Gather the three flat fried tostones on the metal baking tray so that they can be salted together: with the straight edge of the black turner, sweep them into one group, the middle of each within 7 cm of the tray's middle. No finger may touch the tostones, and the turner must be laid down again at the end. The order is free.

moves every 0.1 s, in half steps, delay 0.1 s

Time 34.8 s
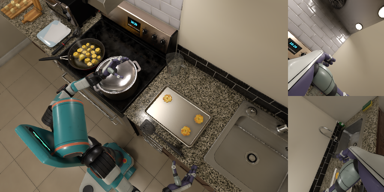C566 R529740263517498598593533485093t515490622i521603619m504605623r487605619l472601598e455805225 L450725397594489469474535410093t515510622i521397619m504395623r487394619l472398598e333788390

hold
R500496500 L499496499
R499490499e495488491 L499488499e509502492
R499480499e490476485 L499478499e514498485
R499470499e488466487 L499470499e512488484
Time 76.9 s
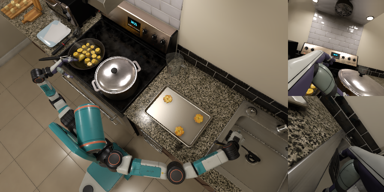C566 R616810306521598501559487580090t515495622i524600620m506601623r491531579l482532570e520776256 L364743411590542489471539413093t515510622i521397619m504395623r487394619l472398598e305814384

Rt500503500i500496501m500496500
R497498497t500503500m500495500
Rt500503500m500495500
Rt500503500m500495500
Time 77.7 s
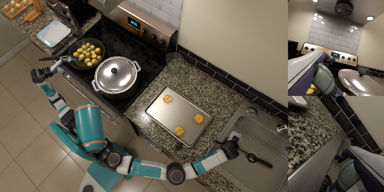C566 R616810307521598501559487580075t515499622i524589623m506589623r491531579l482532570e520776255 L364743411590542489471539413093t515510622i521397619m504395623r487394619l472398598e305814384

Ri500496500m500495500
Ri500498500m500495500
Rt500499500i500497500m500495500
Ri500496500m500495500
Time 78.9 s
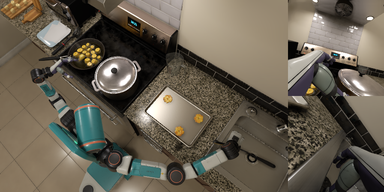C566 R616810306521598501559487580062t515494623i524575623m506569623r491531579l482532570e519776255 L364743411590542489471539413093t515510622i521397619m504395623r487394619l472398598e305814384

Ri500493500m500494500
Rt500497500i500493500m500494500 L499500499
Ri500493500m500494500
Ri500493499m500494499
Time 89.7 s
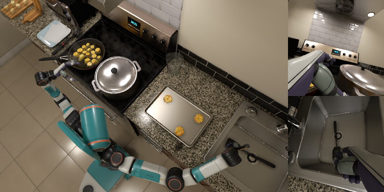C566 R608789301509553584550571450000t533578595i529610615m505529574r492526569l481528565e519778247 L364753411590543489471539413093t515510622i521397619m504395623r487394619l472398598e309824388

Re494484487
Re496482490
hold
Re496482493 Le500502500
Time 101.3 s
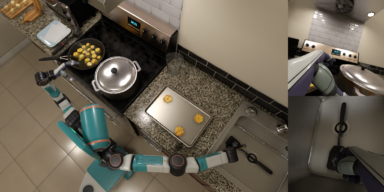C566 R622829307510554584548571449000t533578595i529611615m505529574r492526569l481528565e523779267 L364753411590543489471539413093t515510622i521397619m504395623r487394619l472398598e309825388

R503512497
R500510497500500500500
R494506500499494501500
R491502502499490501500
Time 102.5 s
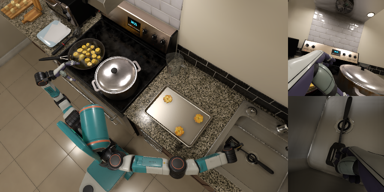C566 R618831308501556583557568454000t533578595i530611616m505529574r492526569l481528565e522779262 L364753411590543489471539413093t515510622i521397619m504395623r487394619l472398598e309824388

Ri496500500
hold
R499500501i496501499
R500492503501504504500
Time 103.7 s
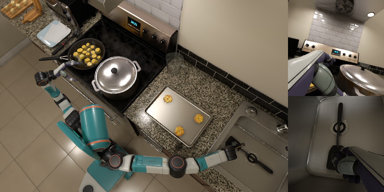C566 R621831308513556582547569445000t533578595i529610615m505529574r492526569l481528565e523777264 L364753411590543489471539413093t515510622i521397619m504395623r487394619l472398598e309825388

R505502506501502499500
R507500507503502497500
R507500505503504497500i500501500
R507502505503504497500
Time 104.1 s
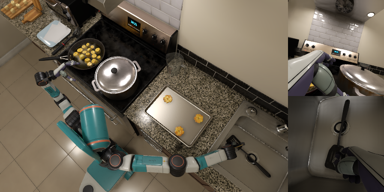C566 R623831309516555582547569445000t533578595i530608617m505529574r492526569l481528565e523778265 L364753411590543489471539413093t515510622i521397619m504395623r487394619l472398598e309825388

R505502506502504496500i499502499
R505502506502504496500i499502499
R507500505501506499500i499502499
R507500505501506499500
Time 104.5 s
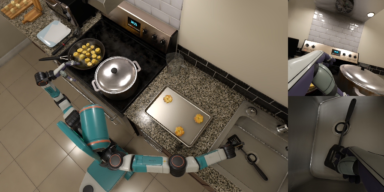C566 R624831311520554582547569444000t533578595i529609616m505529574r492526569l481528565e523778266 L364753411590543489471539413093t515510622i521397619m504395623r487394619l472398598e309825388

R507500505501506499500i500502498
R508500503501506499500i500503498 L500498500
R508502503501504499500i499502499
R508502503503504497500i499501499
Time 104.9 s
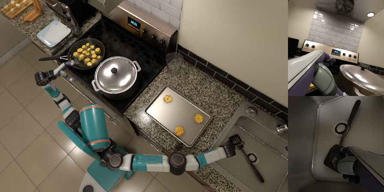C566 R626831312524553582545568443000t533578595i529610615m505529574r492526569l481528565e523779268 L364753411590543489471539413093t515510622i521397619m504395623r487394619l472398598e309824388

R507500502
hold
R500500500500500500500i500503499
Ri500504499 L500500500
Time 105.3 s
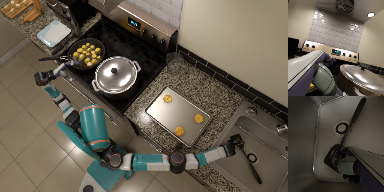C566 R627831312525552582546568443000t533578595i529610615m505529574r492526569l481528565e523780270 L364753411590543489471539413093t515510622i521397619m504395623r487394619l472398598e308824388

R500500497i500503499
Ri499501500
R497496497i499500501 L501498499
R496490498i499499501
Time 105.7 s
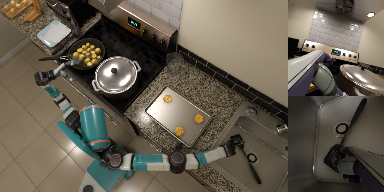C566 R627831312526552582545568442000t533578595i529611616m505529574r492526569l481528565e523779269 L364753411590543489471539413093t515510622i521397619m504395623r487394619l472398598e309824388

R492486499500494500500i499500500
R486490502499486501500i500501499 L497500500
R480494499499480501500i501500500
R480496496499478501500
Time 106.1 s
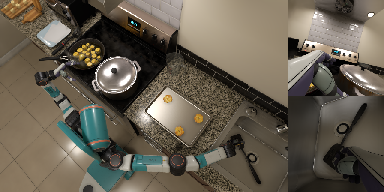C566 R624829312518553583550568446000t533578595i529611615m505529574r492526569l481528565e523778265 L364753411590543489471539413093t515510622i521397619m504395623r487394619l472398598e309824388

R481496493499476501500i500499500
R478498496498476504500
R482500495498480504500
R486504496499486501500
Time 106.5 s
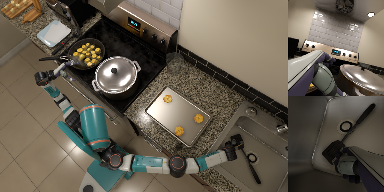C566 R619829311503554584557568454000t533578595i529610615m505529574r492526569l481528565e523779264 L364753411590543489471539413093t515510622i521397619m504395623r487394619l472398598e309825388

R492506499500490500500
R497508497500496500500
R501508501500502500500
R504504504500506500500
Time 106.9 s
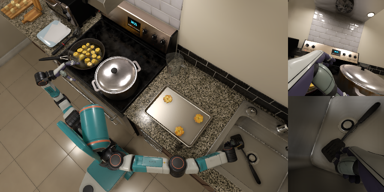C566 R619831311500554584559568456000t533578595i529610615m505529574r492526569l481528565e523780264 L364753412590543489471539413093t515510622i521397619m504395623r487394619l472398598e309825388

R507500505501506499500
R508500503501508499500i499500500
R508502506501510499500 L501500499
R508500509501510499500i500502500 L500500500
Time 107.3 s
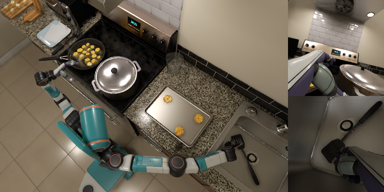C566 R620831311505554584557568453000t533578595i529609616m505529574r492526569l481528565e523780264 L365753411590543489471539413093t515510622i521397619m504395623r487394619l472398598e309825388

R508498506501508499500
R508500506501508499500
R507502505500510500500i499502499
R508500503500510500500
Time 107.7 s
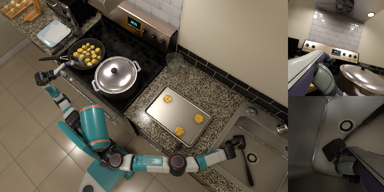C566 R622831313512553584554568450000t533578595i529610616m505529574r492526569l481528565e523780266 L364753411590543489471539413093t515510622i521397619m504395623r487394619l472398598e309825388

R508500501501510499500
R508502501501510499500
R508500501501510499500
R510500502500508500500
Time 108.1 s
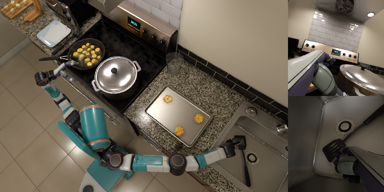C566 R625831313519552583551567446000t533578595i529611616m505529574r492526569l481528565e523780267 L364753411590543489471539413093t515510622i521397619m504395623r487394619l472398598e309825388

R507500502500506500500
R504500502500504500500i500501499
hold
hold
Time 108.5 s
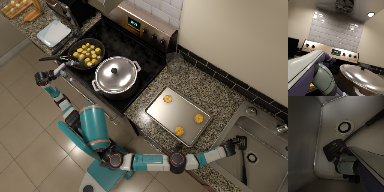C566 R626831314521552583549567445000t533578595i529611615m505529574r492526569l481528565e523780269 L364753411590543489471539413093t515510622i521397619m504395623r487394619l472398598e309825388

hold
R499488499i499500500
R496474496
R495468488496496498500 L499498499
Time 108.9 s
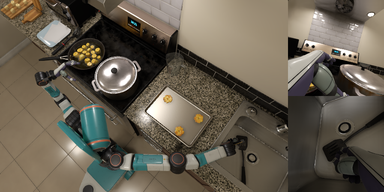C566 R626829314521552583549567445000t533578595i528611615m505529574r492526569l481528565e523779268 L364753411590543489471539413093t515510622i521397619m504395623r487394619l472398598e309825388

R497472481490492495500i501500500
R498484470483488493500 L500500500
R498492456478484493500 L499498499
R499496453475482490500
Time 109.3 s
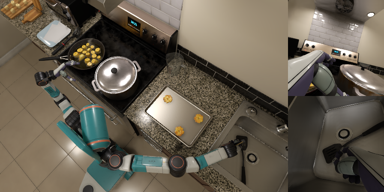C566 R625825307516561577557558442000t533578595i529611615m505529574r492526569l481528565e522775264 L364753411590543489471539413093t515510622i521397619m504395623r487394619l472398598e309824388

R499500453474480491500 L501500501
R498500456474480491500
R498500456474482491500 L499500499
R501502459475482493500
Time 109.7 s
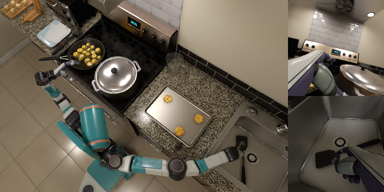C566 R625826296511575565569542441000t533578595i529611615m505529574r492526569l481528565e522774259 L365753411590543489471539413093t515510622i521397619m504395623r487394619l472398598e309824388

R502504460476484494500
R502508463475486496500
R504508462476486497500
R504508462476486497500
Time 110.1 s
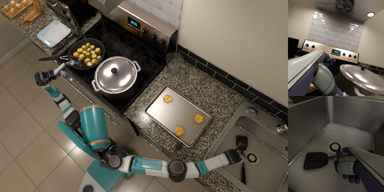C566 R625828287506586551577529443000t533578595i529611615m505529574r492526569l481528565e522774259 L364753411590543489471539413093t515510622i521397619m504395623r487394619l472398598e309825388

R504510465476486497500
R504508465479486497500
R503508468479488497500
R502506472482490497500
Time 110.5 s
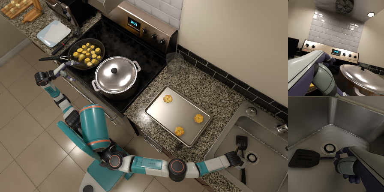C566 R626830279503593536583518448000t533578595i529611615m505529574r492526569l481528565e522775259 L364753411590543489471539413093t515510622i521397619m504395623r487394619l472398598e309825388

R501504480487492498500
R501502489
R502500496497500500500
hold
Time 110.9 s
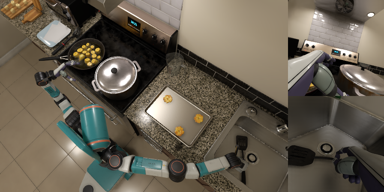C566 R626831276503595531585514450000t533578595i529611615m505529574r492526569l481528565e522776259 L364753411590543489471539413093t515510622i521397619m504395623r487394619l472398598e309825388

hold
R499508501501502501500
R499516501501506501500
R501520504500508500500
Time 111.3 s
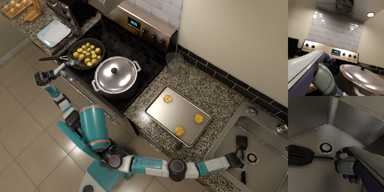C566 R626833276503595531584515448000t533578595i529611615m505529574r492526569l481528565e522777260 L365753411590543489470539413093t515510622i521397619m504395623r487394619l472398598e309825388

R502520506499506501500
R501518504500506503500
R500518506
R496510504500500503500
